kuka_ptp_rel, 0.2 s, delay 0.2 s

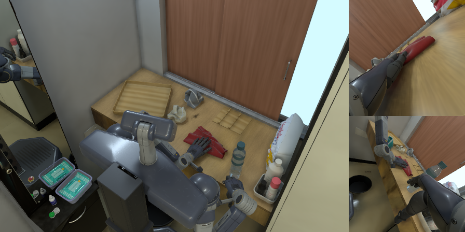R joints -50 -24 92 136 77 -100 -42, 293 -231 932, 15 15 -98, 71 67 21, 96, tips 15 -12 123, 21 105 125, 4 106 125, -13 107 122, -28 104 102. L joints 21 63 -129 89 -12 -76 123, 521 59 754, 47 1 -88, -88 -3 -47, 30, tips 56 -104 74, 27 -143 97, 5 -154 102, -17 -145 97, -40 -123 85. Torso joints 551. Base. Camera -453 -498 2235, 55 43 -72, 60 -80 -1

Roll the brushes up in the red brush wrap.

; hold
